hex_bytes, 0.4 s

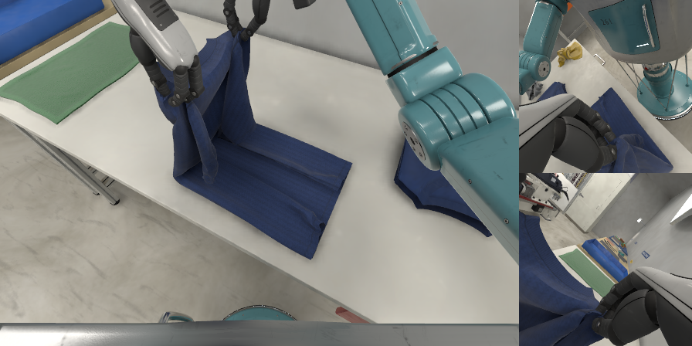R -35 256 490, -24 96 13, -85 -28 45, 2, tips 15 40 123, 21 56 124, 4 57 125. L -135 250 303, -25 96 13, -85 -28 45, 2, tips 16 -39 123, 21 -57 124, 4 -57 124. Base. Head 0 57. Camera 1330, 0 84 54, 100 0 0

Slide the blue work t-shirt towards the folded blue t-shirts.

7FD6E58507A27FC822FFF8008008008008008008008008007FC6E38507C57E7809FED800800800800800800800800800800800800800800
